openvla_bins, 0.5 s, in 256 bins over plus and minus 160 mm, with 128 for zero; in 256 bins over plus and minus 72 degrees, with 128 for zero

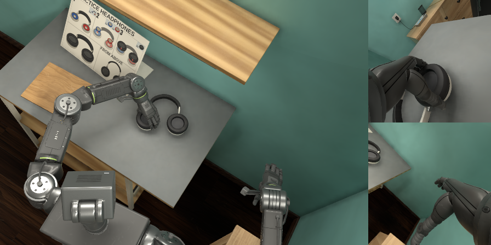R 259 211 1211, -12 41 90, 41 -81 42, 81, tips 13 -31 90, 18 110 90, 3 111 91, -11 111 88, -26 105 70. L -169 -13 1577, -12 41 91, -65 -72 24, 81, tips 13 12 103, 18 -91 103, 3 -91 105, -10 -89 102, -23 -86 87. Base. Camera 2341, 11 -41 -91

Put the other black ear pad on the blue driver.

128 128 128 128 128 128 255 128 131 131 128 124 131 128 123 132 128 123 131 129 125 132 129 126 124 128 128 128 255 131 141 125 129 120 125 128 122 126 127 121 126 128 125 127 128 128 128
